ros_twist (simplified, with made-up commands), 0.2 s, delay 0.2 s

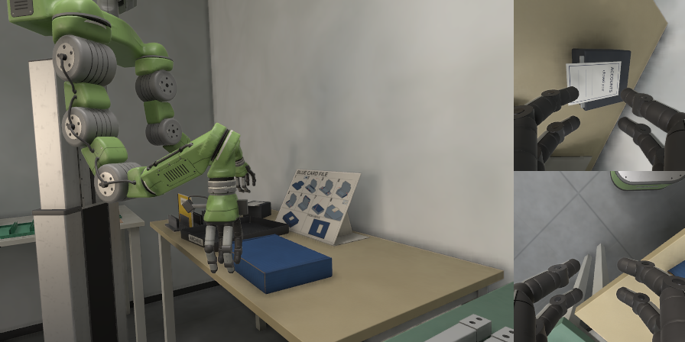R 462 -309 142, 0 0 -100, 0 100 0, 39, tips 18 -27 146, 18 27 146, -18 27 146, -18 -27 146. L 300 756 173, 17 46 -87, 31 81 50, 44, tips 18 30 146, 18 -30 146, -18 -30 147, -18 30 147. Base. Camera 661 -1003 388, -17 98 -7, 98 17 -4

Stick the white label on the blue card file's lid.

right_twist: {linear: {x: 0.000, y: 0.000, z: 0.000}, angular: {x: 0.00, y: 0.00, z: 0.00}}
right_gripper: {position: 0.039}
right_thumb: {thumb_x: 0.000, thumb_y: 0.000, thumb_z: 0.000}
right_index: {index_x: 0.000, index_y: 0.000, index_z: 0.000}
right_middle: {middle_x: 0.000, middle_y: 0.000, middle_z: 0.000}
right_ring: {ring_x: 0.000, ring_y: 0.000, ring_z: 0.000}
left_twist: {linear: {x: 0.003, y: 0.000, z: -0.050}, angular: {x: 0.01, y: -0.01, z: 0.00}}
left_gripper: {position: 0.044}
left_thumb: {thumb_x: 0.000, thumb_y: 0.000, thumb_z: 0.000}
left_index: {index_x: 0.000, index_y: 0.000, index_z: 0.000}
left_middle: {middle_x: 0.000, middle_y: 0.000, middle_z: 0.000}
left_ring: {ring_x: 0.000, ring_y: 0.000, ring_z: 0.000}
cmd_vel: {linear: {x: 0.000, y: 0.000}, angular: {z: 0.00}}
